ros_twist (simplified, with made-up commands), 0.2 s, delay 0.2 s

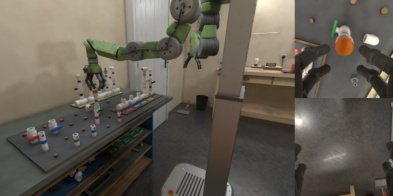R 261 -543 249, 0 -1 -100, 99 -16 0, 126, tips 18 -74 147, 18 74 147, -18 74 147, -18 -74 147. L 616 274 188, -1 0 -100, 97 26 -1, 43, tips 19 30 146, 18 -30 146, -18 -30 146, -18 30 146. Base. Camera -163 874 417, 52 -79 -31, -84 -54 -2

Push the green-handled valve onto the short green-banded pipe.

right_twist: {linear: {x: 0.000, y: 0.000, z: 0.000}, angular: {x: 0.00, y: 0.00, z: 0.00}}
right_gripper: {position: 0.126}
right_thumb: {thumb_x: 0.000, thumb_y: 0.000, thumb_z: 0.000}
right_index: {index_x: 0.000, index_y: 0.000, index_z: 0.000}
right_middle: {middle_x: 0.000, middle_y: 0.000, middle_z: 0.000}
right_ring: {ring_x: 0.000, ring_y: 0.000, ring_z: 0.000}
left_twist: {linear: {x: -0.002, y: 0.001, z: -0.153}, angular: {x: 0.00, y: 0.00, z: 0.00}}
left_gripper: {position: 0.044}
left_thumb: {thumb_x: 0.000, thumb_y: 0.000, thumb_z: 0.000}
left_index: {index_x: 0.000, index_y: 0.000, index_z: 0.000}
left_middle: {middle_x: 0.000, middle_y: 0.000, middle_z: 0.000}
left_ring: {ring_x: 0.000, ring_y: 0.000, ring_z: 0.000}
cmd_vel: {linear: {x: 0.000, y: 0.000}, angular: {z: 0.00}}
